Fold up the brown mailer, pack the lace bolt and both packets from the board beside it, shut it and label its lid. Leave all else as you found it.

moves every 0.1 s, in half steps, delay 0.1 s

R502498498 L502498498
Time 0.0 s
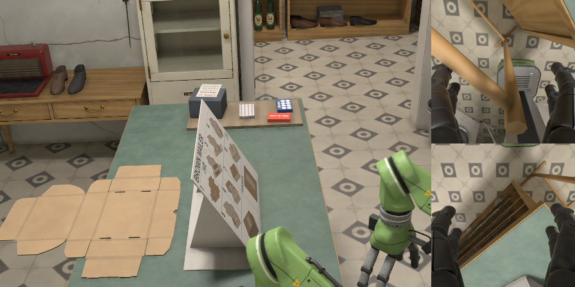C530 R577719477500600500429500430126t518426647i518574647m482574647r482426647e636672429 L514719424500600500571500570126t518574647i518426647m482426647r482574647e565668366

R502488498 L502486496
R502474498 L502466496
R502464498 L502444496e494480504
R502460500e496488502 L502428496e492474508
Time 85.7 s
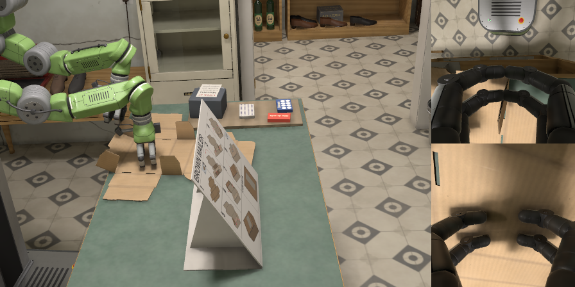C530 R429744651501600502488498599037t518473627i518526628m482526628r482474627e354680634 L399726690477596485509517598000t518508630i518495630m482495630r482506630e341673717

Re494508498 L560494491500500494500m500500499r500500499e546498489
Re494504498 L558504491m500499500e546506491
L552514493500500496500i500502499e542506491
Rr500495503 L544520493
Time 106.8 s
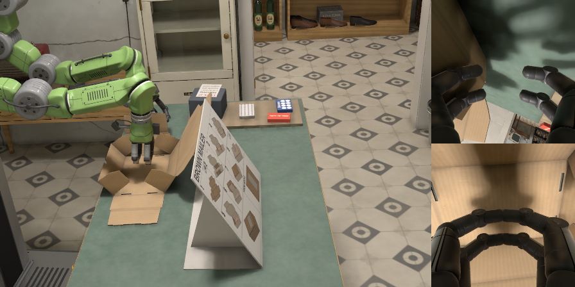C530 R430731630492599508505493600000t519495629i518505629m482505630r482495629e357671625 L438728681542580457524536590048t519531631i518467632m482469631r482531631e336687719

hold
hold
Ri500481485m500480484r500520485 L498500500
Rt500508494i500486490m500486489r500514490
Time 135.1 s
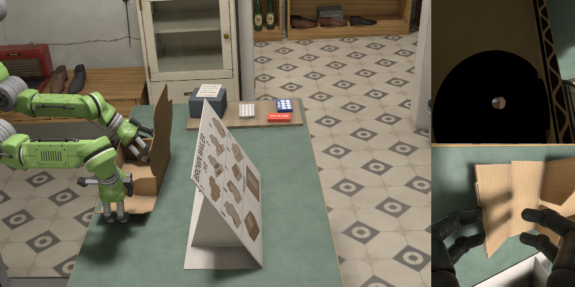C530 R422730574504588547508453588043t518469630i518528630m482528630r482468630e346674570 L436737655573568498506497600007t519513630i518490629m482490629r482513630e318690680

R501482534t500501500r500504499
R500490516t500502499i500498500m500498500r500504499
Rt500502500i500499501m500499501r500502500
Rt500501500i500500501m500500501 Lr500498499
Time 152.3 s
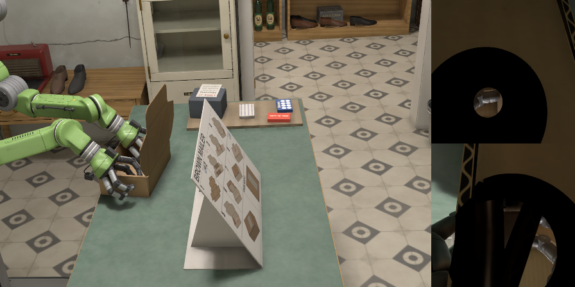C530 R426735600572567483521501598047t518468632i518531631m482532631r482468631e309691584 L436739655573568498506497600007t519514631i518490628m482489629r482513630e318690680

Ri500499501
hold
hold
hold
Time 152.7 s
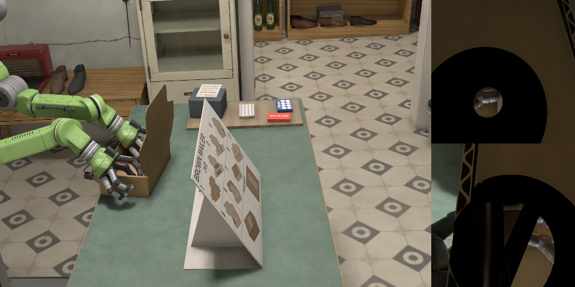C530 R426734600572567483521501598050t518467632i518533632m482533632r482467632e309691584 L436739655573568498506497600007t519514631i518490628m482489629r482513630e318690680

Rt500506499i500499500m500495499r500505499
Rt500511499i500501500m500489499r500511499
Rt500511499m500488499r500511499
Rt500509499m500489499r500510499
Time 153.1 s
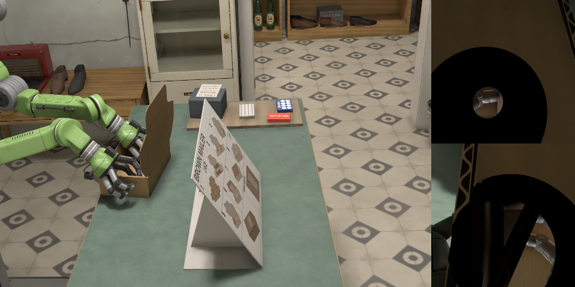C530 R426734600572567484521501598042t518476631i518534632m482524631r482476631e309691584 L436739655573568498506497600007t519514631i518490628m482489629r482513630e318690680

Rt500510499i500499500m500488500r500512499
Rm500495500r500506500
Rm500501500r500505500
Rt500494500i500496499m500496498r500503499
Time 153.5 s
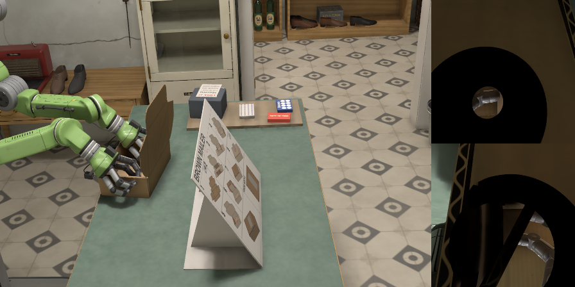C530 R426734600573567484521501598032t518486630i518534632m482519631r482485631e309691584 L436739655573568498506497600007t519514631i518490628m482489629r482513630e318690680

R500502498t500499497i500485495m500486493r500511494
Rt500506494i500476490m500478487r500518488
Rt500510493i500477489m500477485r500520486
Rt501507496i500484493m500479487r500519487
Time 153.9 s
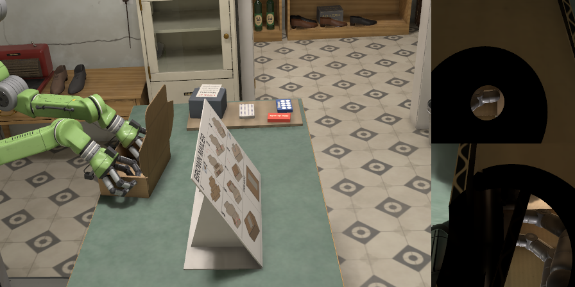C530 R427734600573567484521501598020t518486627i518523629m482515630r482487629e309691584 L436739654573568498506497600007t519513631i518490628m482489629r482513630e318690680

hold
hold
Ri500487494
Rt499505497i500489494r500520487
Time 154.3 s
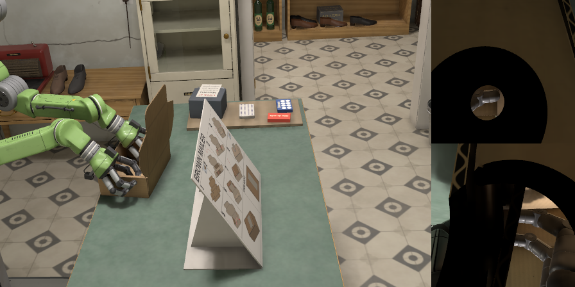C530 R427734599573567484521501598016t519487627i518519628m482513629r482487629e309691584 L436739654573568498506497600007t519513631i518490628m482489629r482512630e318690680

Ri500490495m500481488
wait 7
Rt500503498i500494497m500489494r500512493
Rt500501500i500499500m500499500r500502500
Rt500499500i500501500m500501500r500499500
Rt500498500i500502500m500502500r500498500
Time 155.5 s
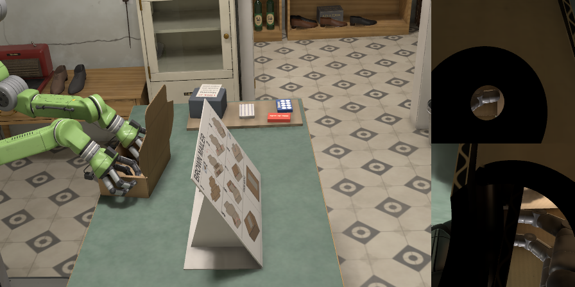C530 R426734599573567484521501598016t518487627i518519629m482514629r482487629e309691584 L436739654573568498506497600007t519514631i518490628m482489629r482512630e318690680

Rt500498500i500502500m500502500
Rt500498500r500499500
Rt500499500
hold
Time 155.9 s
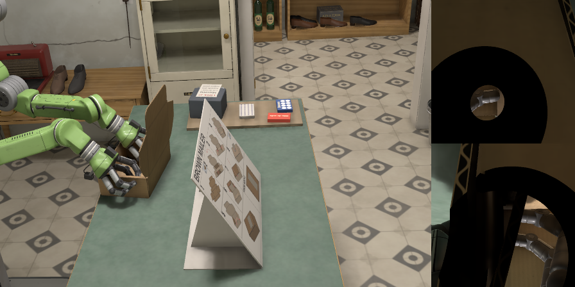C530 R426734600572567484521501598022t518485627i518522629m482515629r482485630e309691584 L436739654573568498506497600007t519513631i518490628m482489629r482512630e318690680

Ri500499499
Rr500500499
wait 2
Ri500498499
hold
R500500498
hold
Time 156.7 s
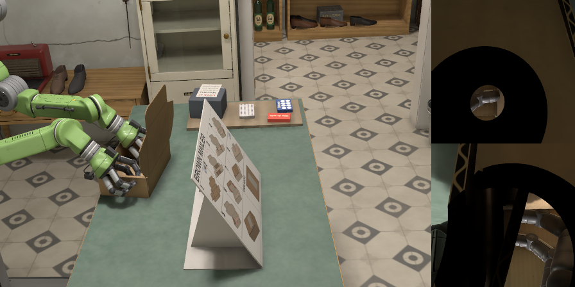C530 R426734600572567484521501598022t518484627i518522628m482516630r482485629e309691584 L436739654573568498506497600007t519513631i518490628m482489629r482512630e318690680

hold
Rt500499504i500501502m500499501r500500502
Rt500502504i500502502m500496501r500503502
Ri500502502
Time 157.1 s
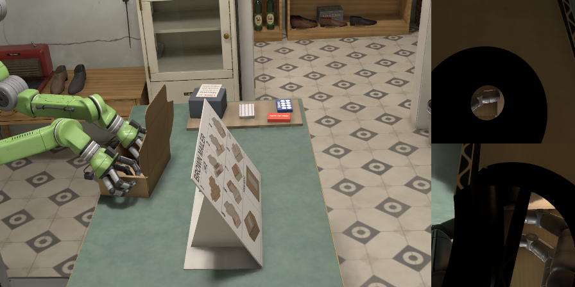C530 R426734599572567483521501598023t518484629i518523629m482515630r482485630e309691584 L436739654573568498506497600007t519513631i518490628m482489629r482512630e318690680

Rt501501500i500500501m500499500r500500501
Rt501501498i500494498m500494497r500504497
R500502498t500507495i500485494m500486492r500513492
Rt500512492i500478488m500479485r500520486
